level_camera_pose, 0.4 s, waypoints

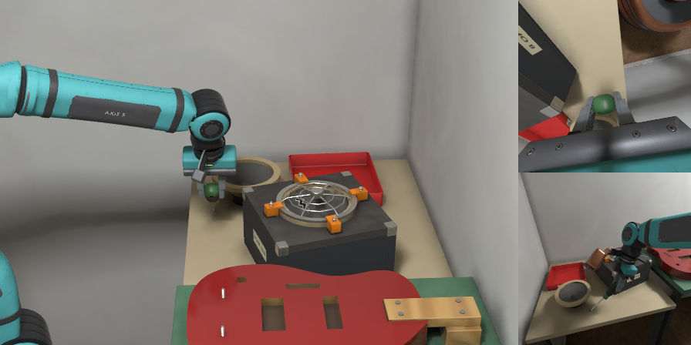R -119 925 1645, -1 96 30, -100 0 -2, 32. Base. Camera 1814, -1 47 88, 100 2 0
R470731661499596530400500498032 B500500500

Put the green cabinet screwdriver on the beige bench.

R471750650500600506400500497000
